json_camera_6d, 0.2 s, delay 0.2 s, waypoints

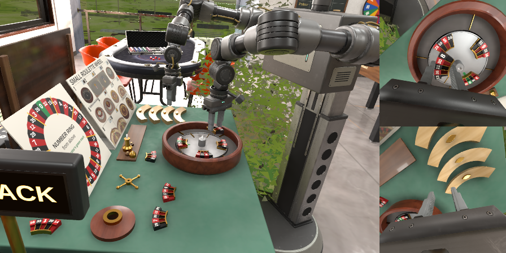R -82 -115 1201, -6 89 45, 30 -41 86, 41. L 97 -1 1025, -7 89 44, -74 25 -62, 36. Base. Camera 557, 6 -89 -45
{"right": {"position": [-0.082, -0.115, 1.201], "rotation": [-0.953, -0.187, 0.238, 0.296, -0.412, 0.861], "gripper": 0.041}, "left": {"position": [0.097, -0.001, 1.025], "rotation": [0.668, 0.369, -0.647, -0.742, 0.251, -0.622], "gripper": 0.036}, "base": [0.000, 0.000, 0.000]}

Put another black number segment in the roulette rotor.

{"right": {"position": [-0.082, -0.116, 1.201], "rotation": [-0.957, -0.184, 0.226, 0.284, -0.416, 0.864], "gripper": 0.041}, "left": {"position": [0.103, 0.007, 1.057], "rotation": [0.695, 0.359, -0.623, -0.716, 0.274, -0.642], "gripper": 0.027}, "base": [0.000, 0.000, 0.000]}
